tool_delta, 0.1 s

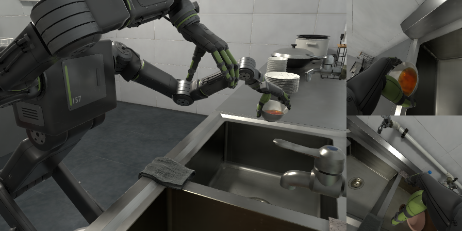R 93 162 681, 0 100 0, 89 0 -46, 96, tips 15 -12 123, 21 106 124, 4 106 125, -13 107 122, -28 104 102. L 378 367 1005, 12 97 21, -97 16 -19, 96, tips 16 6 123, 21 -115 119, 4 -114 122, -13 -112 120, -28 -105 101. Camera 1248, 0 35 94, 100 1 0

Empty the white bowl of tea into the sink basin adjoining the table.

R500500500500500500500 L516513498500482503495t496471501i499527507m500520503r503519504
